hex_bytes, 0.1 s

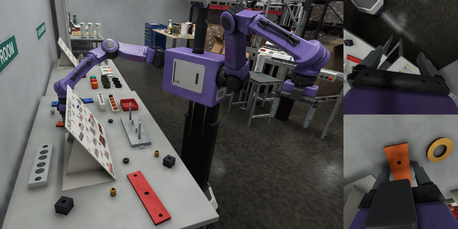R -520 621 1080, 0 100 0, -13 0 99, 68. L 428 310 675, 0 100 0, 79 0 -62, 94. Base. Camera 635, 3 44 90, 100 -8 0

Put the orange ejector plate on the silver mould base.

80080080080080080046D800800800800800800000800800800
